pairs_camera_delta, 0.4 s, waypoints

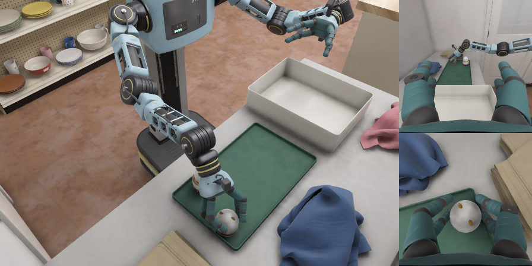R 75 223 809, 36 93 9, -87 37 -32, 37, tips 19 -28 131, 19 25 130, -19 36 131, -19 -36 131. L 339 -286 999, -67 59 -44, -73 -46 50, 112, tips 19 66 131, 19 -66 131, -19 -66 131, -19 66 131. Camera 1589, -2 -69 -72

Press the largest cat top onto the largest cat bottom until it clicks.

R: position x=-1 y=-21 z=-21 grip=+11 thumb thumb_x=+0 thumb_y=-3 thumb_z=+1 index index_x=+0 index_y=+7 index_z=+1 middle middle_x=+0 middle_y=-7 middle_z=-1 ring ring_x=+0 ring_y=+7 ring_z=-1 | L: position x=+0 y=+0 z=+0 rotation rx=-0.1 ry=+0.0 rz=+0.0
